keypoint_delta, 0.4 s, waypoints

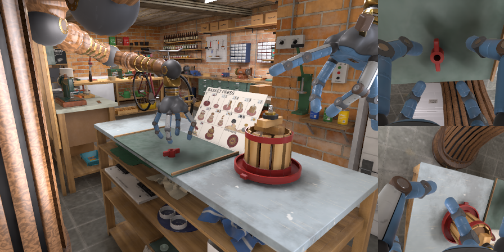R 296 110 539, -45 89 -7, -14 0 99, 27, tips 0 -24 179, 146 0 158, 0 23 179, -146 0 157. L -72 332 1047, 0 100 0, 98 0 -21, 105, tips 0 68 179, 55 0 179, 0 -57 179, -57 0 179. Base. Camera 439, 0 27 96, 100 2 0

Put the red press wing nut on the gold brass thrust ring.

R501501500499500505500499496t500501501i499500500m500500500r500500500 L486526506463500508537500492t500479500i481500500m500521500r520500500 B500500500
